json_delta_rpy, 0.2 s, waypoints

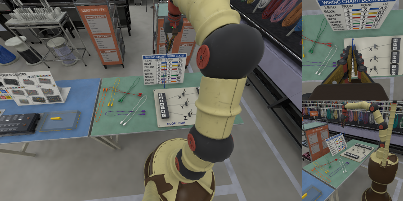R 667 -76 485, 17 -3 -98, -15 -99 0, 2. Base. Head -13 57. Camera 46 176 895, 52 -12 -84, -22 -98 0

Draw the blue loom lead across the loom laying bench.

{"arm": {"position": {"x": 0.0, "y": 0.0, "z": 0.1}, "grip": 0.00}}
